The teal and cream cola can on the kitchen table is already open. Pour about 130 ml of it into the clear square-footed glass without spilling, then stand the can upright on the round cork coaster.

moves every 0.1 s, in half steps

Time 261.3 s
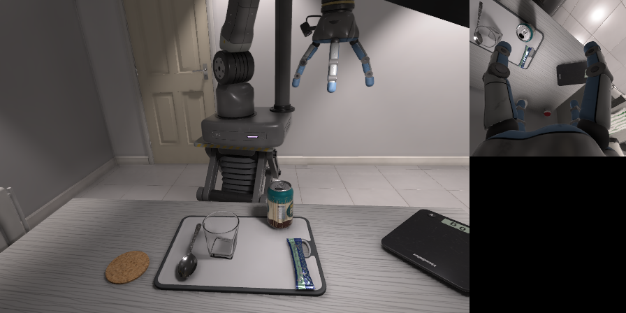C523 R549518389500600500595500469126t500427623i572500623m500572623r428500623e513450446

R498498501t500501500i499500500m500499500r501500500
R492506503500496500500t500512500i488500500m500488500r512500500
R481518505500490500500
R465536505500480500500t500510499i490500499m500490499r510500499
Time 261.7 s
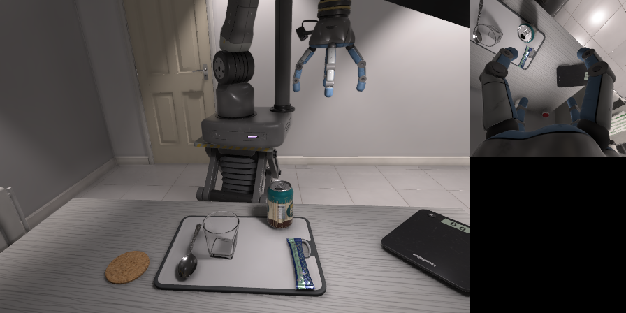C523 R547522389500600500596500474109t500438624i561500624m500561624r439500624e512450446

R454554506500472500500t500507499i490500499m500490499r510500499
R448564505499466498500t500506500i496500500m500496500r504500500
R448568505499464498500t500505500i495500500m500495500r505500500
R452568507500464500500t500499501i492500501m500492501r508500501
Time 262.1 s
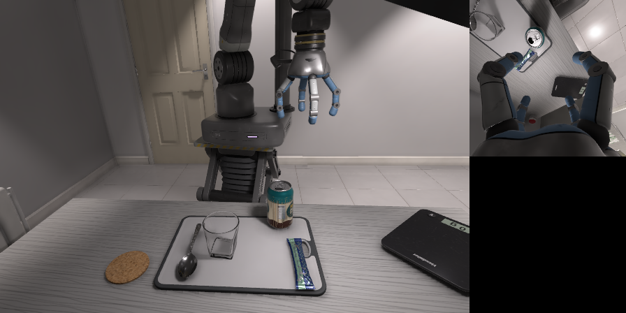C523 R536536390500600500600500499096t500445623i555500623m500555623r445500623e509449446

R457570506498462501500t500508501i478500499m500478499r522500499
R461568505498462501500t500501500i499500500m500499500r501500500
R464566506500462500500t500511499i491500499m500491499r509500499
R468564505500462500500t500498499i511500500m500511500r489500500
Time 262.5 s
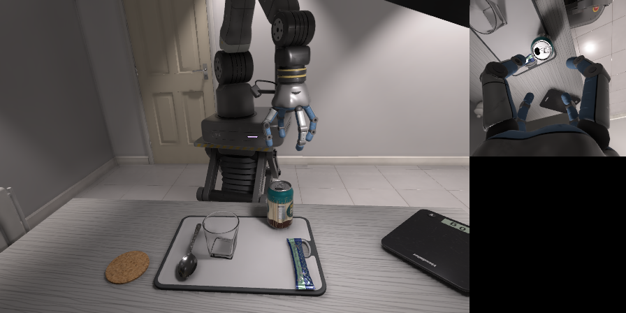C523 R528551391500600500596500527079t500452623i544500623m500544623r456500623e509451441

R472564504498462501500
R477562503498464501500
R482558504500466500500
R487546503500470500500
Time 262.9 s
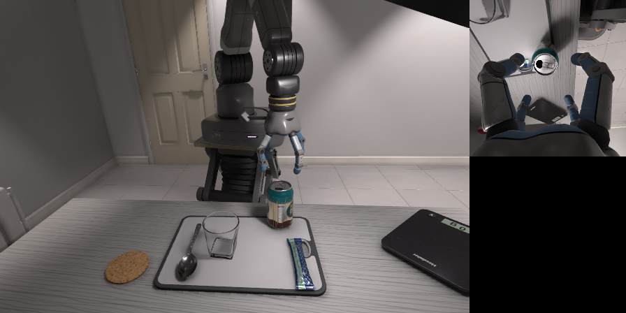C523 R524565391500600500586500552092t500447623i553500623m500553623r447500623e510455434

R492534503500478500500
R495518504499488498500
hold
R498498501
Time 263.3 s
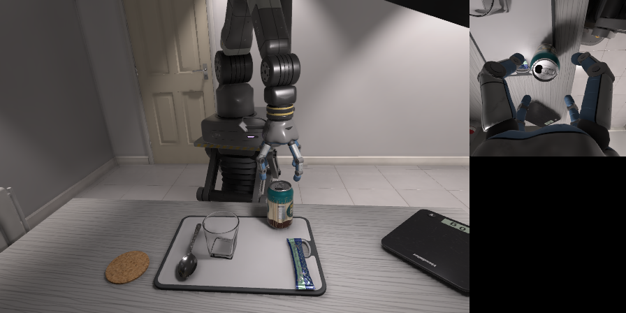C523 R523569391501600500581500559093t500447623i553500623m500553623r447500623e510458431

R498498501498500501500
hold
hold
hold
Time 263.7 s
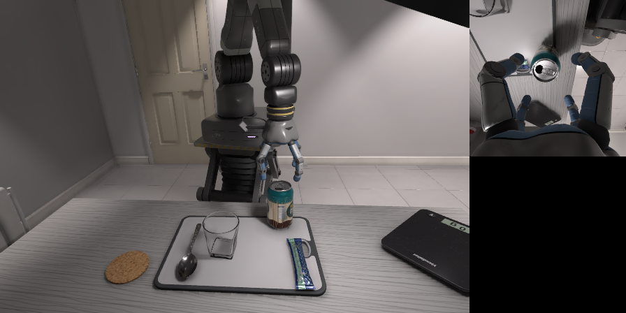C523 R523569391500600499581500559093t500447623i553500623m500553623r447500623e510458431

hold
hold
R498496504
hold
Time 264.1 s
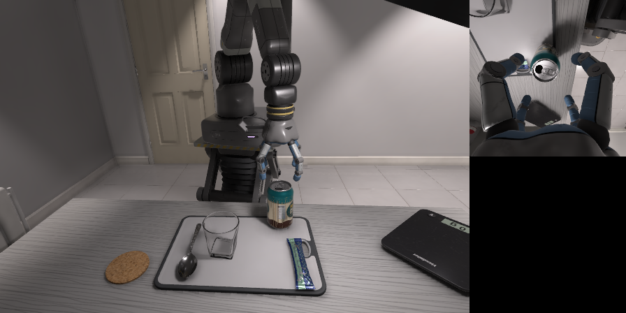C523 R523569391500600499581500559093t500447623i553500623m500553623r447500623e510457431

hold
Rt500502500i499500500m500499500r501500500
R502510499t500507500i496500500m500496500r504500500
R502524496
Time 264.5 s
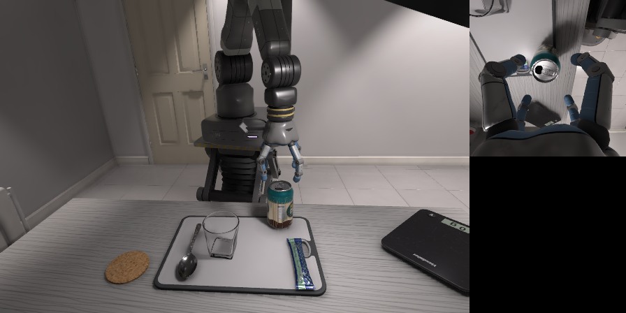C523 R523570391500600499581500559087t500451623i551500623m500551623r449500623e510458431

R503544495t500503500i496500500m500496500r504500500
R503558495i496500500m500496500r504500500
R503566498i495500500m500495500r505500500
R500562500t500497500i499500500m500499500r501500500
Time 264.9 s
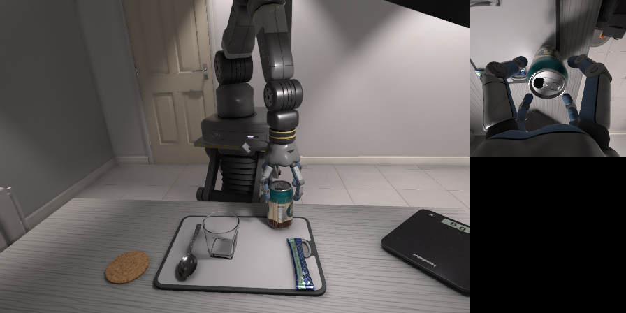C523 R524583389500600500581500559081t500452623i547500623m500547623r453500623e513465423

R500550503t500506500i489500499m500489499r511500499
R498534504t500503500i499500500m500499500r501500500
R497516502t500507500i491500499m500491499r509500499
R498502501t500499500i503500500m500503500r497500500
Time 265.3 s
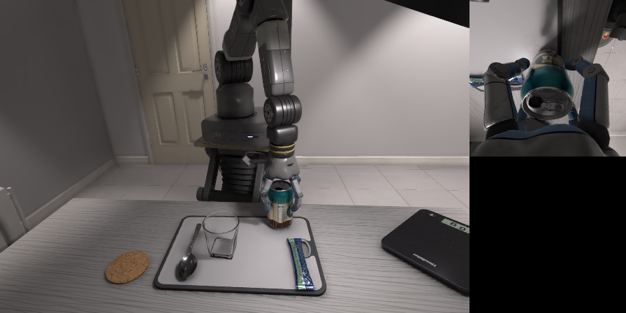C523 R524590390500600499581500559070t500457623i541500623m500541623r459500623e515471418

hold
Rt500498500
Rt500506500i493500500m500493500r507500500
Rt500512500i488500500m500488500r512500500
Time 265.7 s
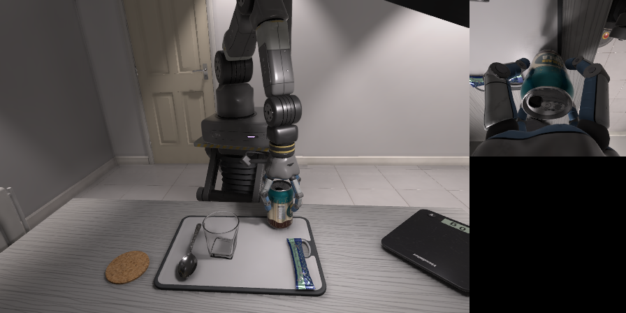C523 R524590390500600499581500559069t500458623i541500623m500541623r459500623e515471418

Rt500512500i488500500m500488500r512500500
Rt500499500i501500500m500488500r512500500
Rt500507498i489500497m500490497r511500497
Rt500516495i477500493m500479493r521500493
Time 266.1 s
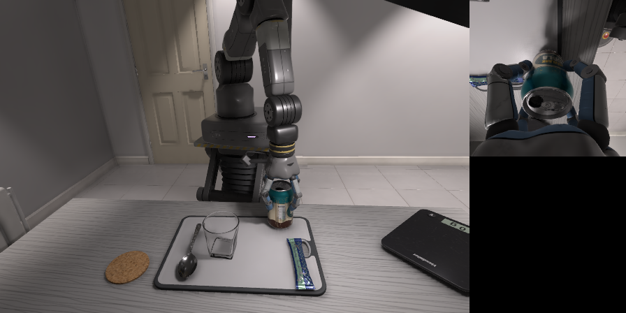C523 R524590390500600499581500559060t500461623i538500623m500535624r465500624e515471418

Rt500524492i467500487m500471487r529500487
Ri468500488
hold
hold
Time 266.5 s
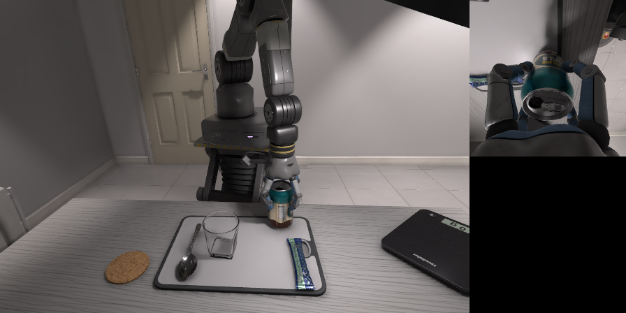C523 R524590390500600499581500559058t500463623i537500623m500534623r466500623e515471418

Rm500472489
hold
R498494501
R498482501
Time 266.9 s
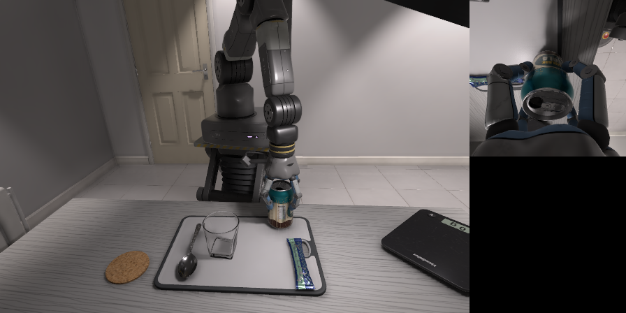C523 R524590389500600499581500559058t500463623i537500623m500534623r466500623e515471418

R498468501499504498500
R497458500497512500500
R493454498500522500500
R489454493500528500500
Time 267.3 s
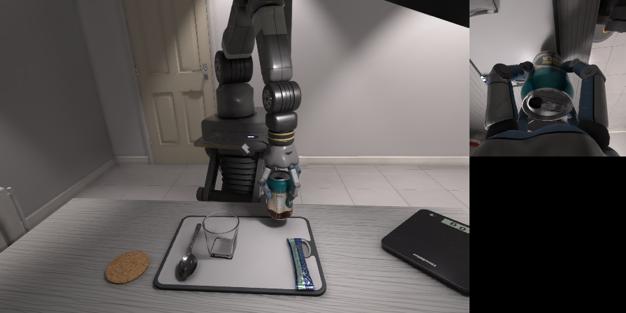C523 R523581389500600499587500549058t500463623i537500623m500534623r466500623e513466422

R487456487500532500500
R485458484500534500500
R481458482500536500500
R477460477500536500500i469499488m501472488r528499488
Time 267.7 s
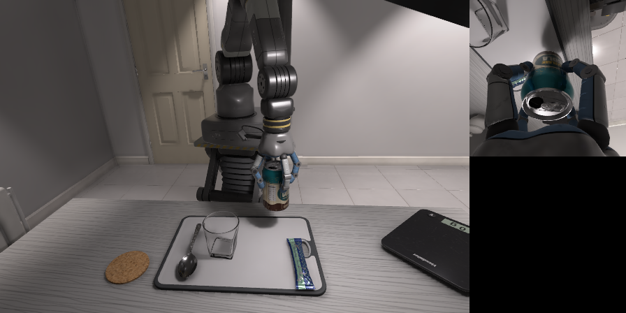C523 R520573385500600499597500524058t500463623i537500623m500534623r466500623e510462425

R474464474502536499500i469499488m501472488r528499488
R472470474503534498500i469499488m501472488r528499488
R472472474502534496500i469499488m501472488r528499488
R472476474503534495500i469499489m501472489r528499489
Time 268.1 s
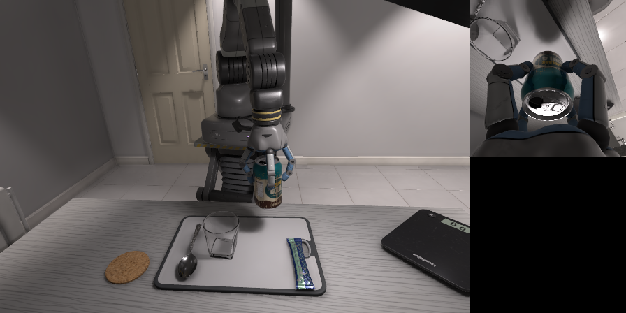C523 R514567378502600501600498498058t500463623i537500623m500534623r466500623e505461425

R470480475503534495500i469498489m502472489r528498489
R470484475502534493500i469498488m502472488r528498488
R470486475502534493500i469498488m502472488r528498488
R469490476502534493500i469498488m502472488r528498488
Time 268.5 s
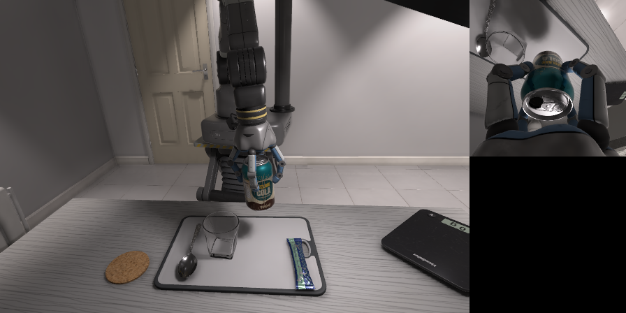C523 R508565372507600502596493473058t500463623i537500623m500534623r465500623e501462423

R470494478501534492500i469498489m502472489r528498489
R470496478499534493500i469498489m502472489r528498489
R471496480499534493500t500521493i469498488m502472488r528498488
R474496483499530493500i469498488m502472488r528498488
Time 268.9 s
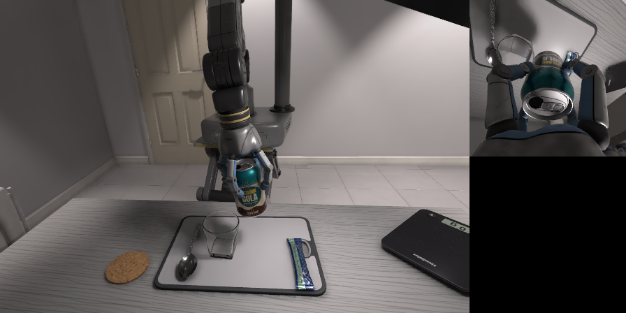C523 R502565367514599500585488449058t500463623i537500623m500534623r465500623e496465421

R476496486501526494500i469498488m502472488r528498488
R483496491500520497500t500523493m500470488r530500488
R488496494499512498500
R494496499499506498500
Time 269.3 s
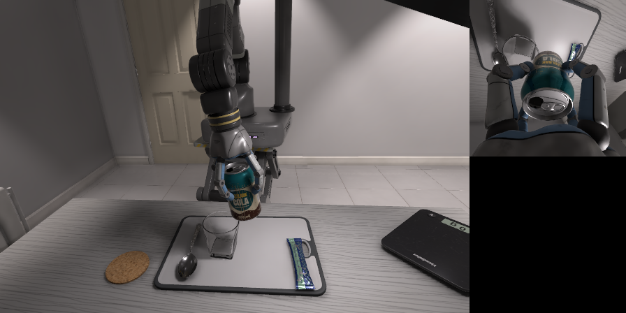C523 R499565365516599498578486439058t500463623i537500623m500534623r466500623e494466420

hold
hold
R494498502499500493500
R491500502498500484500
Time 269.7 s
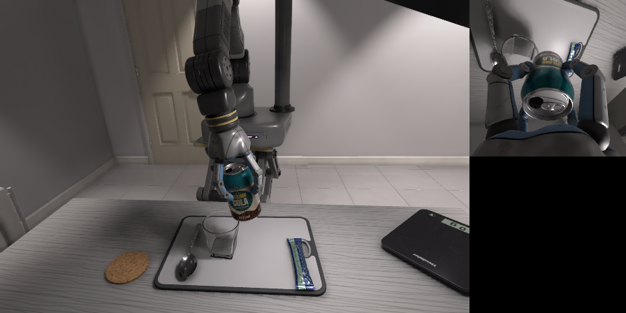C523 R499565365520598498577483438058t500463623i537500623m500534623r466500623e493466420

R488502502499500476500
R487504503498498471500
R488506502496500470500
R491506502498500471500
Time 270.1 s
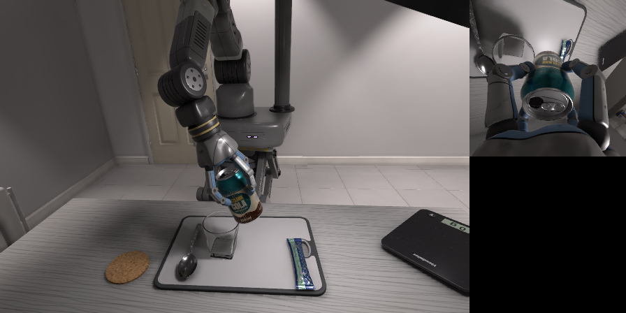C523 R497567365540592496572466439058t500463623i537500623m500534623r466500623e486469418

R494506502496500472500
R500510503496500472500
R501516502497500474500
R501520502497500477500
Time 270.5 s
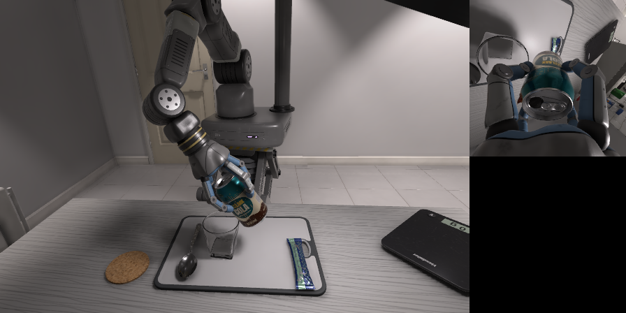C523 R497570364557582495564452440058t500463623i537500623m500534623r465500623e480475415

R501518502497500480500
R500514503497500480500
R501512504497500480500
R500510503498500481500
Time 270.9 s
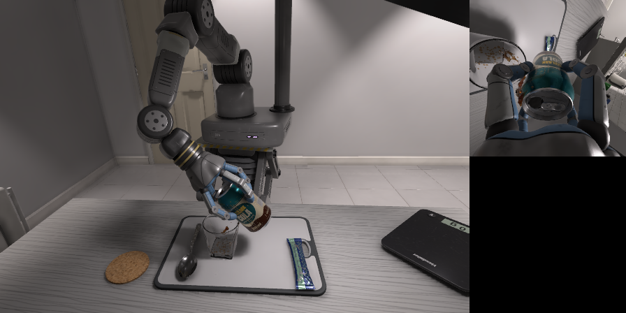C523 R498574364569572493556442441058t500463623i537500623m500534623r465500623e476481412

R500508503499500483500
R500506503498502484500
R500504503499502486500
R498502501499500486500
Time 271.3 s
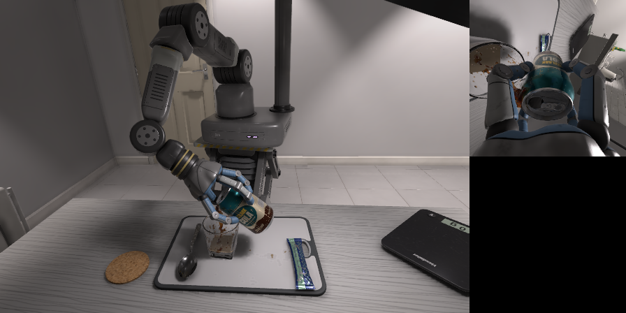C523 R498575364576564492548435441058t500463623i537500623m500534623r465500623e473487411

R500502503497500487500
R501502502497500487500
R502500503498500488500
R501498502500500490500
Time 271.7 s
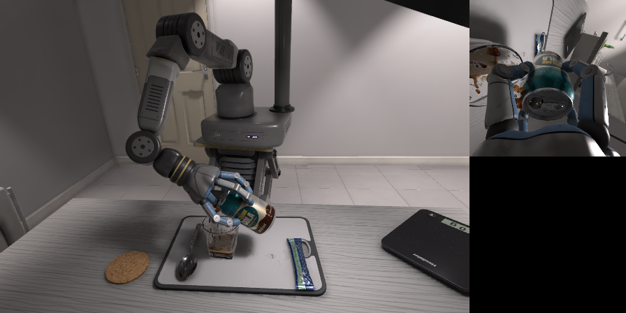C523 R499576364582557492542430442058t500463623i537500623m500534623r465500623e471491410

R501496502500500490500
R500498503500500490500
R500496503498500488500
R501496502498500491500
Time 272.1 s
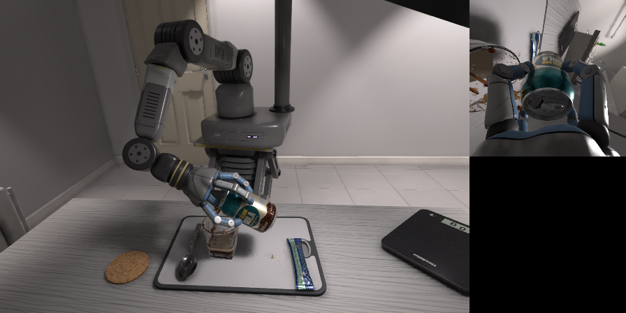C523 R499576364586550492537427442058t500463623i537500623m500534623r465500623e469495410

R501498502498500491500
R500498503498500491500
R500496503499500493500
R500496503499500493500
